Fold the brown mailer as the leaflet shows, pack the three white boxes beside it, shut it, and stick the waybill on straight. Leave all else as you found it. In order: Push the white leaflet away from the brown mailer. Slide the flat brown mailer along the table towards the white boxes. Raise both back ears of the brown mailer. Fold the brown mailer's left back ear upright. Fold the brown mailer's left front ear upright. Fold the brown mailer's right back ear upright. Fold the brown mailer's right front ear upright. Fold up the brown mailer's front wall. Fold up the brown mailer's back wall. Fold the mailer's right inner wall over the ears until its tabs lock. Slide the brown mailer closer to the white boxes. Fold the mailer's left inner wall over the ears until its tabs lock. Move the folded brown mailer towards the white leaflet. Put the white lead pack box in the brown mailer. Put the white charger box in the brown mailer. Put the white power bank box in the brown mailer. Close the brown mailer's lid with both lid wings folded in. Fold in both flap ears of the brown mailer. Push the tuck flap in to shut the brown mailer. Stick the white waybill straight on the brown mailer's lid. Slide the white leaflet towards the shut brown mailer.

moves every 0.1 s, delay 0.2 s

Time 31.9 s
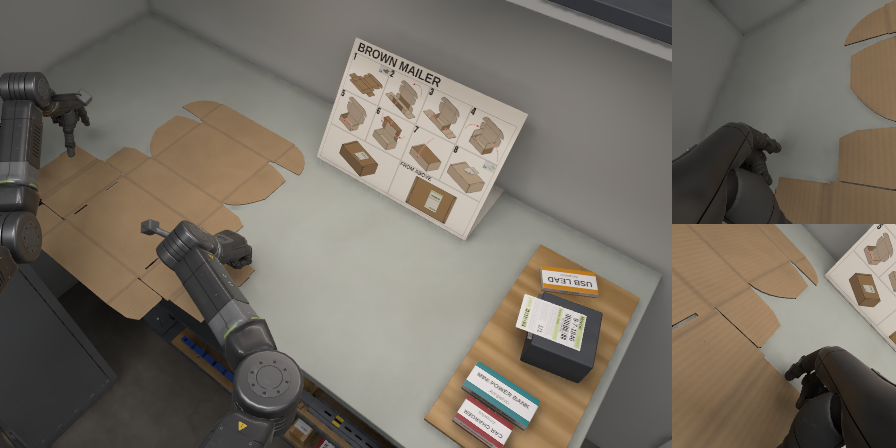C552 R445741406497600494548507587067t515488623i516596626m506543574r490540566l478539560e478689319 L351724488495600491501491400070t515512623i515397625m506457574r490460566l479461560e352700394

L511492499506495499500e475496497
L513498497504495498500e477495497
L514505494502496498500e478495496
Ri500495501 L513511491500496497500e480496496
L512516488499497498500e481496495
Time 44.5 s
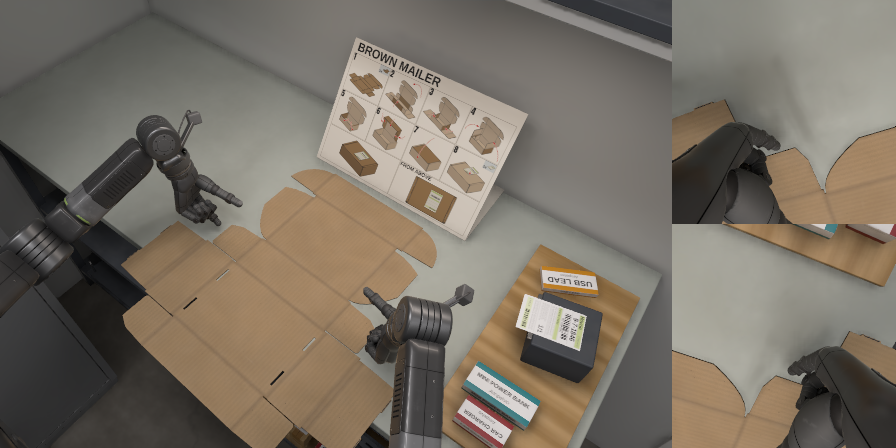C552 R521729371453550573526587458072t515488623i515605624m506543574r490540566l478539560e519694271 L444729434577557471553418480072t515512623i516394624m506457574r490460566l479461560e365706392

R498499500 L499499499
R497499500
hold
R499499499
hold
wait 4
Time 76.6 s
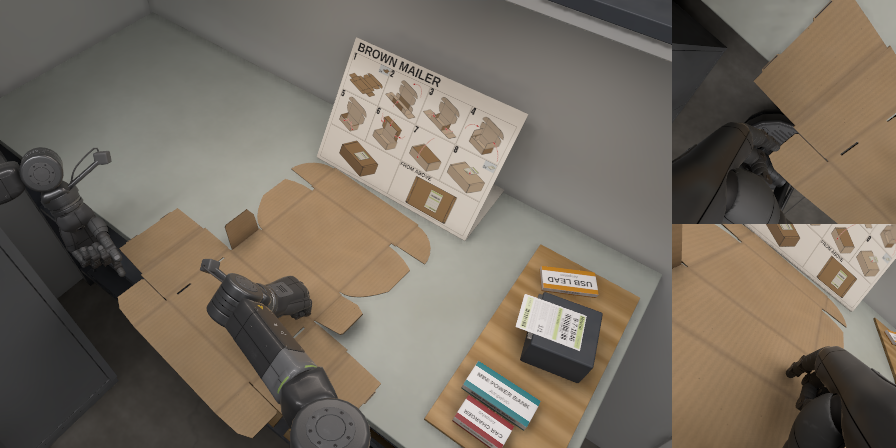C552 R478742381501600501571499571068t516489623i516601625m506543574r490540566l478539560e501675297 L396726396563541434528409470071t515512623i515395624m506457574r490460566l479461560e308680376

Rt503502500 L506526495
L510514492
L513500489
Rt503503501 L511484490
L508473493
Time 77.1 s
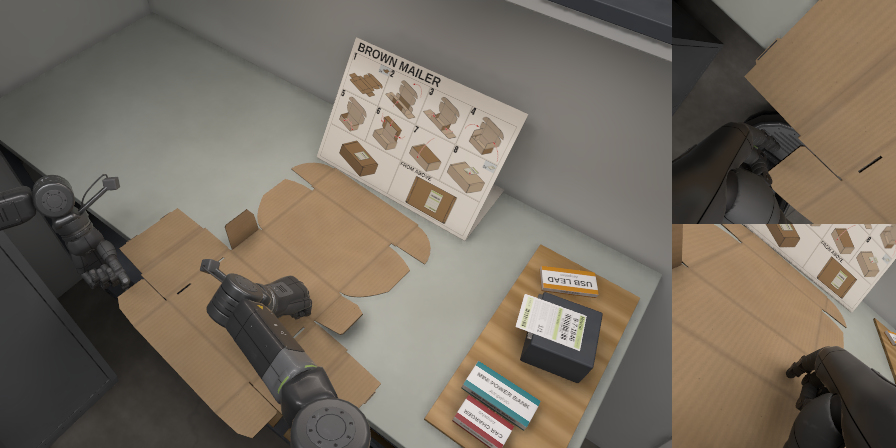C552 R478742381501600501571499571068t516489622i515600625m506543574r490540566l478539560e501675297 L398738393563541434528409470071t515512623i515395624m506457574r490460566l479461560e308685374

L507465495
L509464492
L513466488i501501501
L518470483
L523476479
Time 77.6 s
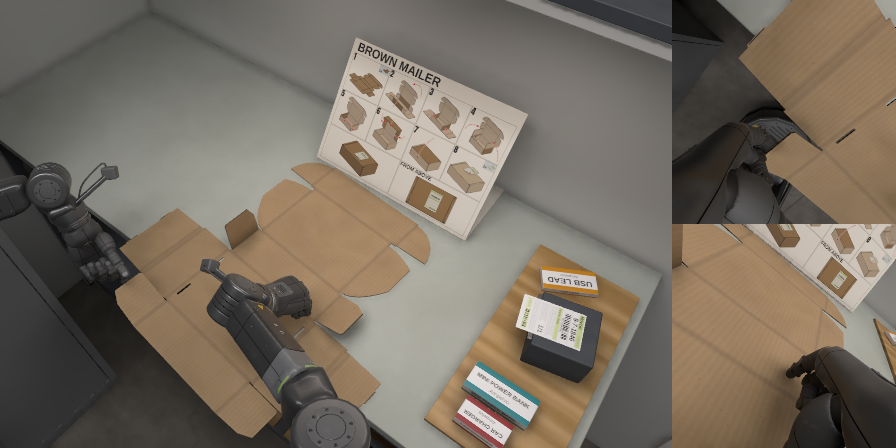C552 R478742381501600501571499571068t516489622i515600625m506543574r490540566l478539560e501675297 L402725389563541434528409470072t515512623i515393623m506457574r490460566l479461560e309683376

L526484476
L528493474i500502501
L528501475i500502501
L527511476
L524519478
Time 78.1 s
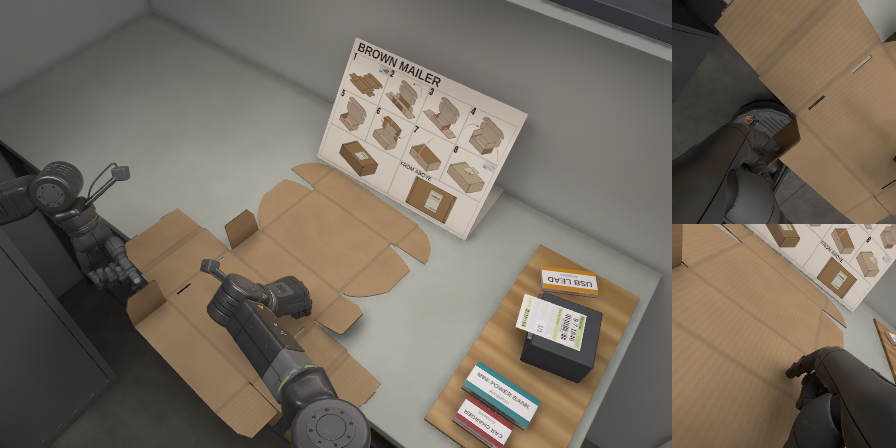C552 R478742381501600501571499571068t516489622i515600625m506543574r490540566l478539560e501675297 L413717379563541434528409470072t515512623i515394624m506457574r490460566l479461560e315685379

L520527481
L515529486
L510522491
L504510496i500498499
L498489503
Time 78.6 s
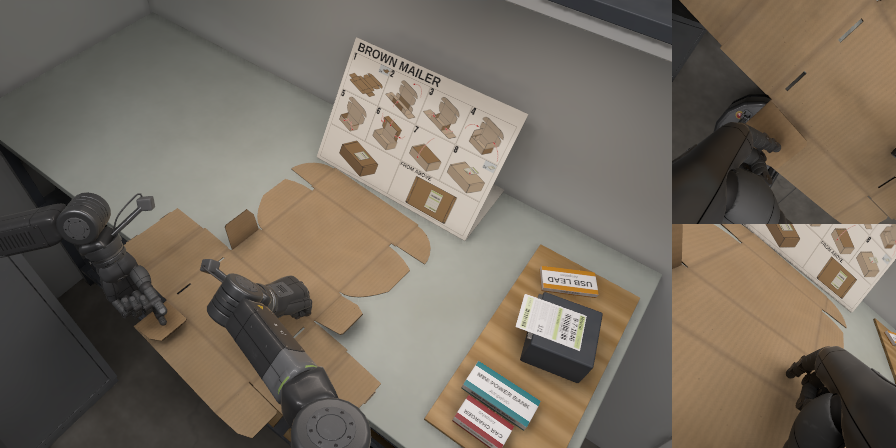C552 R478742381501600501571499571068t516489622i515600625m506543574r490540566l478539560e501675297 L423727370563541434528409470071t515512623i515396624m506457574r490460566l479461560e323694379

L492474508
L486466514i500495498
L482470517i500494498
L480478520i500495498
L479485520i500497499
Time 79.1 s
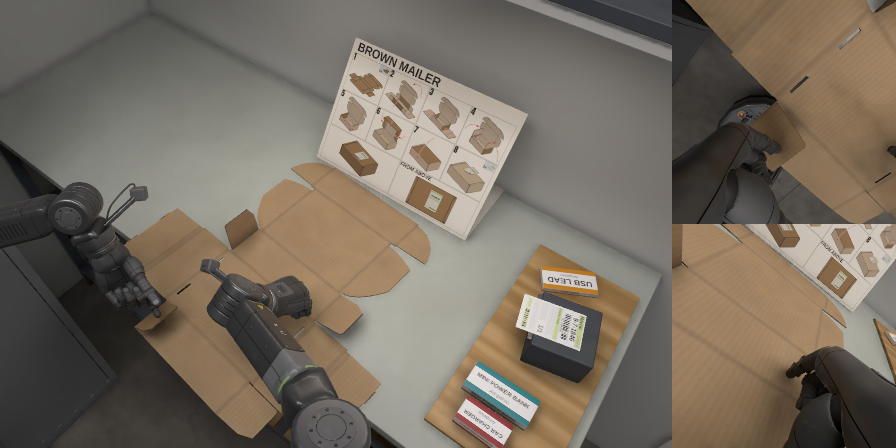C552 R478742381501600501571499571068t516489622i515600625m506543574r490540566l478539560e501675297 L419720373563541434528409470070t515512623i515398625m506457574r490460566l479461560e321692379

L479486519
L481481518
L486478514
L491479509
L496487504
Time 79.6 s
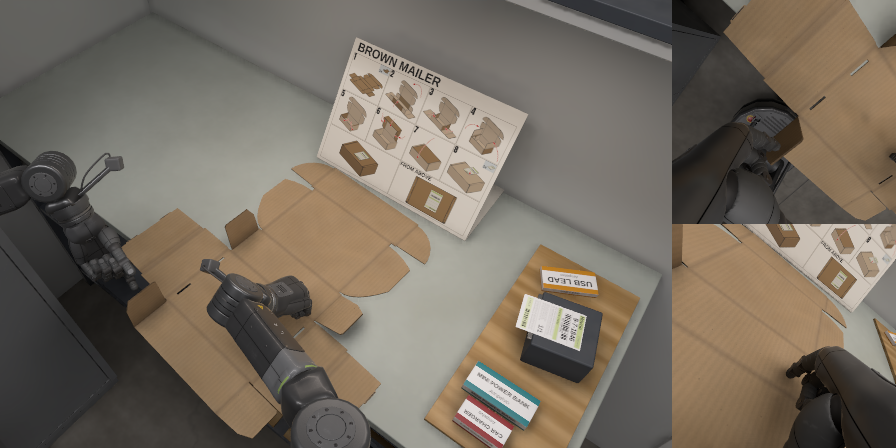C552 R478742381501600501571499571068t516489622i515600625m506543574r490540566l478539560e501675297 L409711383563541434528409470072t515512623i515394624m506457574r490460566l479461560e314683379

L499494502
hold
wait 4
L502501500
hold
hold
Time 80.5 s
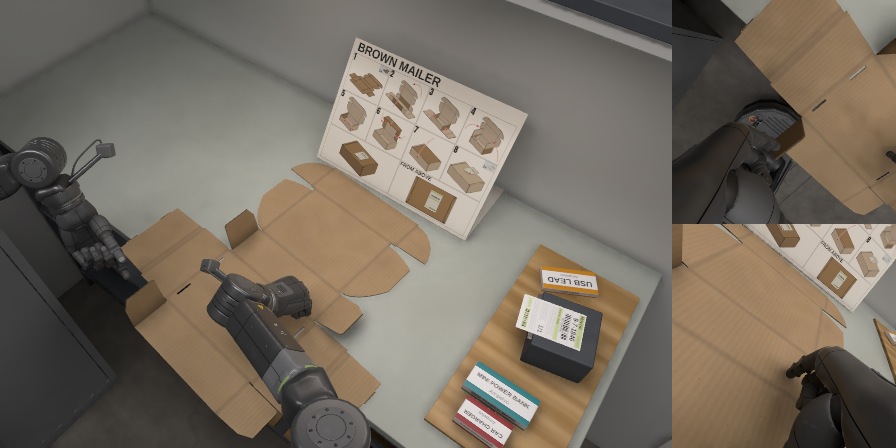C552 R478742381501600501571499571068t516489622i515600625m506543574r490540566l478539560e501675297 L407707384563541434528409470072t515512623i515394624m506457574r490460566l479461560e313680379

hold
hold
hold
hold
hold
hold
hold
Ri501491502
hold
hold
hold
hold
hold
hold
hold
hold
Ri500491502
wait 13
Ri501492502
hold
hold
hold
hold
hold
Ri500493501
hold
hold
R495491499499501500500 L504493504
R492474500500503501500e499486506 L507487510
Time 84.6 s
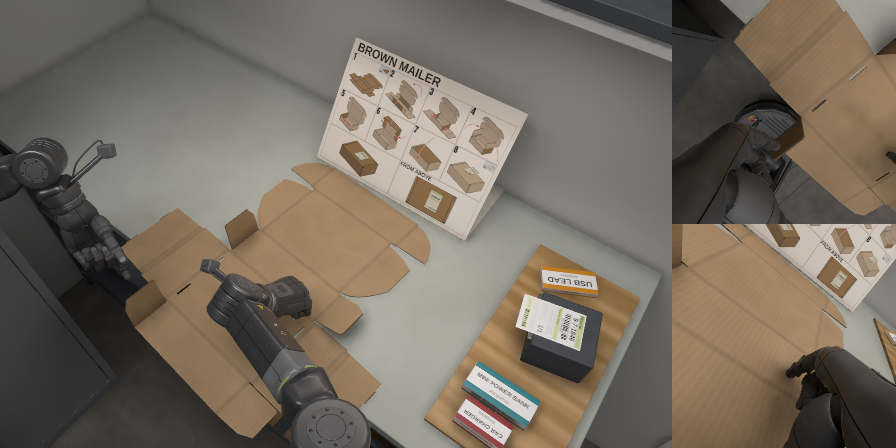C552 R478742381501600501571499571068t516489622i515600625m506543574r490540566l478539560e501675297 L407707385563541434528409470072t515512623i515394624m506457574r490460566l479461560e313681380

R493457501501507503500t500500501i500494502e501478506 L513484514504504500500
R500452499501511506500t497498501i500508499 L517487515509509500500
R510461495501515510500t497497500i500511497 L522494513516516501500
R518474492502518513500i500510497 L525501512521520501500
R524483490503520515500 L527505510524523501500
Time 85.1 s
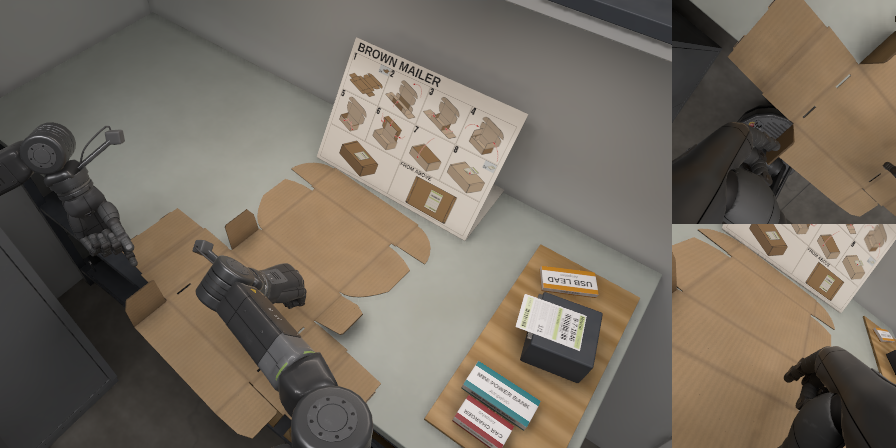C552 R475729382497600501576501565065t517490623i515596627m506543574r490540566l478539560e501669298 L411703390559544433526410464072t515512623i515394624m506457574r490460566l479461560e320682383

R524485490503520515500 L526506510524523501500
R523484490503520516500 L525506509524523501500
R523484490502521516500 L525506509524523501500
R524486490503523517500e511499484 L525506508524523501500
R526487490503526519500 L526507508524524501500
